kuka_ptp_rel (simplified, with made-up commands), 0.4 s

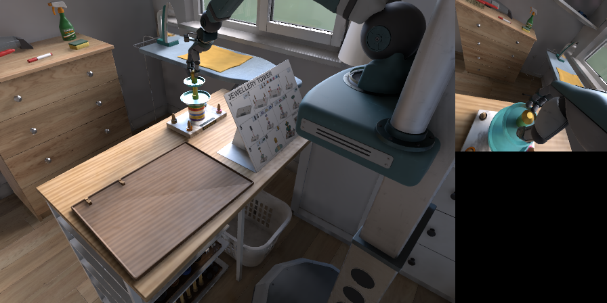R joints 6 64 68 17 20, 770 -48 1056, -4 21 -98, 92 -37 -12, 41, tips 14 19 124, 24 75 125, 6 74 125. Torso joints 876. Base. Camera -139 668 1534, 56 -56 -61, -71 -71 0

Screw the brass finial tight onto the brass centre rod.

PTP_REL {A1 -0.15, A2 -10.41, A3 9.86, A4 -0.40, A5 -4.46}
GRIP(41.2)
